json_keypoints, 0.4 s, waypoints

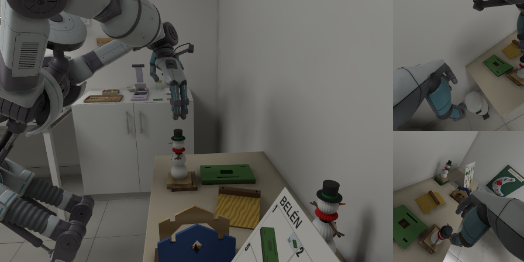R 605 -287 270, 0 1 -100, 12 -99 -1, 61, tips 21 18 153, 34 99 154, 9 99 155. L 587 24 323, 0 0 -100, -99 12 0, 41, tips 22 -16 147, 22 -101 148, 9 -54 93. Base. Camera 549 -1213 522, 12 94 -33, 99 -13 -1
{"right": {"points": [605.9, -287.7, 389.8, 600.6, -246.7, 270.2, 610.2, -327.0, 269.5], "thumb": [21.2, 17.7, 153.2], "index": [33.9, 99.3, 154.2], "middle": [9.3, 98.5, 154.7]}, "left": {"points": [586.3, 23.6, 442.8, 556.1, 27.7, 322.7, 617.1, 20.5, 322.8], "thumb": [21.8, -15.5, 146.5], "index": [21.7, -100.6, 148.4], "middle": [8.5, -54.0, 92.8]}, "base": [0.0, 0.0, 0.000]}

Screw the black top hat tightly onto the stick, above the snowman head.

{"right": {"points": [609.6, -284.4, 441.6, 594.3, -244.1, 321.7, 625.8, -323.2, 321.4], "thumb": [21.7, 15.4, 153.2], "index": [33.8, 100.3, 154.2], "middle": [9.3, 101.1, 154.6]}, "left": {"points": [586.7, 22.5, 442.9, 556.6, 26.9, 322.9, 617.4, 19.6, 323.0], "thumb": [21.7, -15.2, 146.6], "index": [21.7, -100.8, 148.4], "middle": [8.5, -54.0, 92.9]}, "base": [0.2, 0.1, 0.000]}
